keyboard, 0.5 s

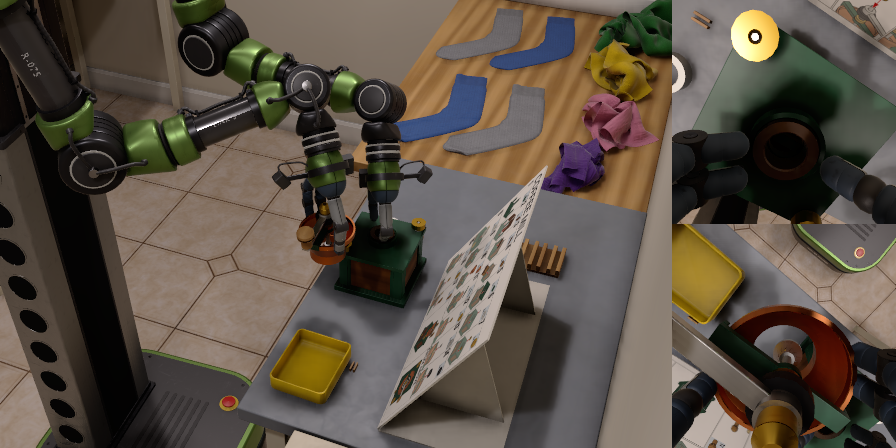R -28 922 1113, 0 100 0, -38 0 93, 86, tips 0 -52 145, 12 51 147, -12 50 147. L 68 1003 1202, 0 100 0, 7 0 -100, 42, tips 0 30 130, 12 -29 131, -12 -29 131. Camera 1116, -1 64 77, 100 1 0

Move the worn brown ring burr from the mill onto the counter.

R> x15 L> f3 x1 thumb 0 -3 0 index 0 3 0 middle 0 3 0
